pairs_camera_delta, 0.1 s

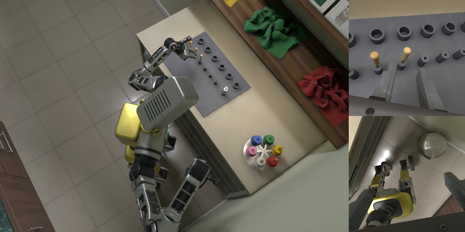R 86 258 1174, -1 32 95, -23 92 -32, 110. L 122 -387 1744, 69 11 72, 18 93 -32, 31. Base. Camera 1666, 1 -32 -95

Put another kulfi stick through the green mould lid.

R: position x=+0 y=+0 z=+0 | L: position x=-2 y=-3 z=+1 rotation rx=+0.0 ry=+0.0 rz=-0.3
